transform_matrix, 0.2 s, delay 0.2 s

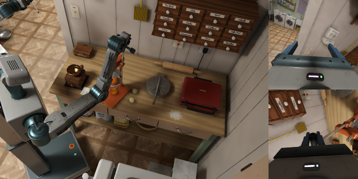R 748 -5 548, 66 47 -59, -55 -23 -80, 24. L 345 554 646, 83 56 -8, 55 -76 34, 110. Camera 209 -903 1517, 33 48 -82, 86 -51 5
right matrix: 0.515 -0.550 0.657 0.748 -0.850 -0.233 0.472 -0.005 -0.107 -0.802 -0.588 0.548; gripper: 0.024
left matrix: -0.133 0.546 0.827 0.345 0.325 -0.765 0.557 0.554 0.936 0.343 -0.075 0.646; gripper: 0.110

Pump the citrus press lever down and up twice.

right matrix: 0.559 -0.300 0.773 0.643 -0.826 -0.131 0.548 -0.049 -0.063 -0.945 -0.321 0.526; gripper: 0.000
left matrix: -0.137 0.545 0.827 0.340 0.322 -0.765 0.557 0.553 0.937 0.343 -0.070 0.648
